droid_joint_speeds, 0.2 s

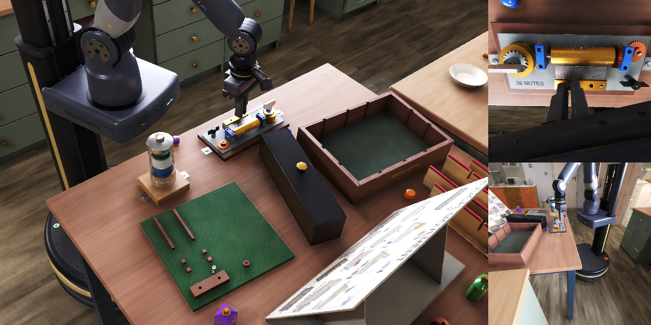R joints -14 27 107 0 46 -163, 410 91 896, 0 0 -100, -4 -100 0, 8. Torso joints 482. Base. Camera 884 -810 1745, -31 62 -72, 87 50 5

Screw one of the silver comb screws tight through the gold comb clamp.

[0.00, 0.02, 0.01, 0.00, -0.02, 0.00, 1.00, 0.000, 0.000, 0.000, 0.00]
